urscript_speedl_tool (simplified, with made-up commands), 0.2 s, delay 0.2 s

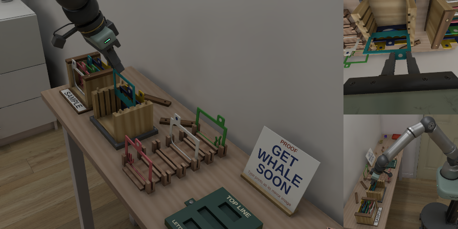R -135 434 847, 35 91 22, -57 2 82, 24. Camera 612, 1 57 82, 100 -2 0

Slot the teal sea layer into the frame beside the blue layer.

speedl(in_tool([0.038, -0.002, 0.091, 0.00, 0.00, 0.00]), a=5)
rq_move(223)
